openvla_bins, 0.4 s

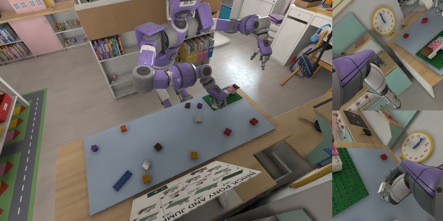R 283 -35 864, 5 64 77, 85 38 -37, 25, tips 14 25 124, 25 65 126, 6 66 125, -10 43 56. L 582 -302 977, 6 64 77, -26 -73 63, 71, tips 15 12 123, 15 -104 124, 6 -44 74, -10 -41 66. Base. Camera 753, -5 -64 -77

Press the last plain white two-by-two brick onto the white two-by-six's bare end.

160 87 150 131 163 170 28 128 128 128 128 128 128 128 128 128 128 128 128 128 128 128 128 128 128 189 128 128 128 128 128 128 128 128 128 128 128 128 128 128 128
